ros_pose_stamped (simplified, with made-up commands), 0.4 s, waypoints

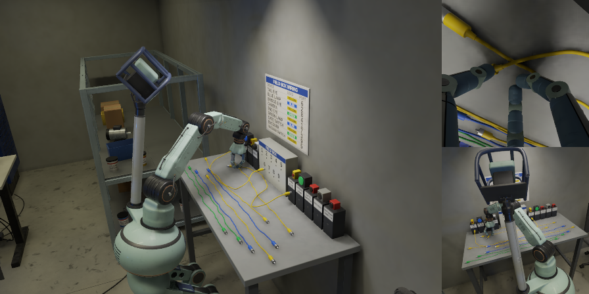R 505 255 24, -13 12 -98, -11 -99 -10, 22, tips 0 -37 147, 8 5 147, -8 5 147. Base. Camera -449 -1506 937, 41 84 -37, 88 -46 -7
pose: {position: {x: 0.5050, y: 0.2546, z: 0.0244}, orientation: {x: -0.995, y: 0.049, z: 0.069, w: 0.055}}
gripper: {position: 0.0217}
thumb: {thumb_x: 0.0000, thumb_y: -0.0373, thumb_z: 0.1468}
index: {index_x: 0.0082, index_y: 0.0047, index_z: 0.1468}
middle: {middle_x: -0.0084, middle_y: 0.0049, middle_z: 0.1469}
base: {forward: 0.0000, left: 0.0000, turn_left: 0.000}

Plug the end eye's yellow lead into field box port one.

pose: {position: {x: 0.4938, y: 0.2604, z: 0.0358}, orientation: {x: -0.990, y: 0.124, z: 0.061, w: 0.039}}
gripper: {position: 0.0220}
index: {index_x: 0.0083, index_y: 0.0048, index_z: 0.1467}
middle: {middle_x: -0.0089, middle_y: 0.0049, middle_z: 0.1470}
base: {forward: 0.0003, left: 0.0001, turn_left: 0.000}
